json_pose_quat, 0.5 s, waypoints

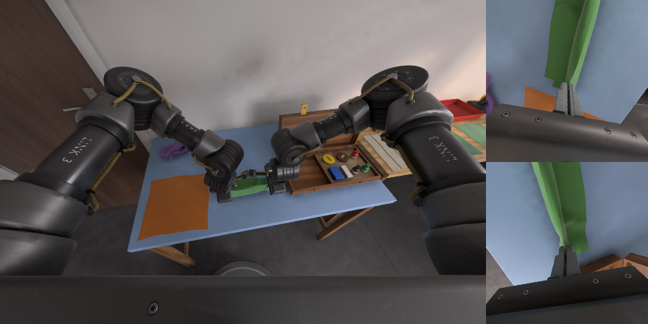R 472 -109 63, 30 6 -95, 94 16 31, 2. L 440 75 64, 31 6 -95, -93 -17 -31, 2. Base. Head 0 52. Camera 126 0 651, 62 0 -78, 0 -100 0
{"right": {"position": [0.472, -0.109, 0.063], "rotation": [0.097, 0.635, 0.757, 0.120], "gripper": 0.002}, "left": {"position": [0.440, 0.075, 0.064], "rotation": [0.122, -0.758, 0.633, -0.101], "gripper": 0.002}, "base": [0.000, 0.000, 0.000], "head": [-0.002, 0.901]}

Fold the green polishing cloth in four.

{"right": {"position": [0.443, -0.115, 0.038], "rotation": [0.136, 0.628, 0.749, 0.165], "gripper": 0.001}, "left": {"position": [0.412, 0.070, 0.039], "rotation": [0.165, -0.749, 0.627, -0.136], "gripper": 0.001}, "head": [0.000, 0.901]}
